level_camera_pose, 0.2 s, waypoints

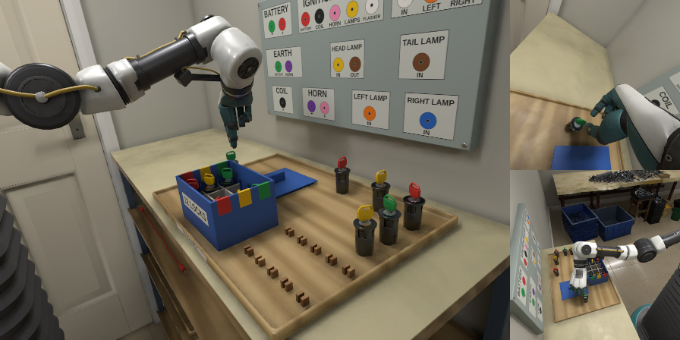R -73 191 717, -2 100 9, -21 -10 97, 5, tips 15 32 124, 16 62 125, 6 43 74, -10 40 66, -21 40 59. Base. Camera 1163, -4 35 93, 99 11 0
R482548429498600509479490597005t500500500i500500500m500500500r500500500l500500500 B500500500

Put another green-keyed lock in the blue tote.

R480551429i500499500r500500499
